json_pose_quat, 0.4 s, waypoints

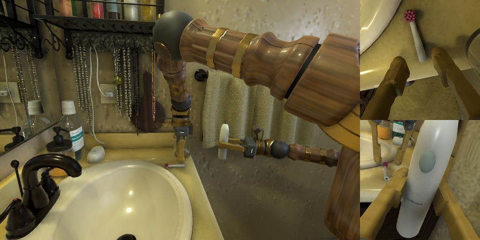R 516 237 91, 31 95 1, 95 -31 0, 25. L 500 410 55, 0 0 -100, 100 0 0, 30. Camera -147 499 377, 95 -13 -27, -12 -99 3
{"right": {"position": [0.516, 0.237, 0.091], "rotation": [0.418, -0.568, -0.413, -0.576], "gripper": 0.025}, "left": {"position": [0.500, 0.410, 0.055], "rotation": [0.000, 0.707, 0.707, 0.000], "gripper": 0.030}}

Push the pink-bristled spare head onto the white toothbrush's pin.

{"right": {"gripper": 0.000}, "left": {"position": [0.500, 0.410, 0.017], "rotation": [0.000, 0.707, 0.707, -0.001], "gripper": 0.027}}
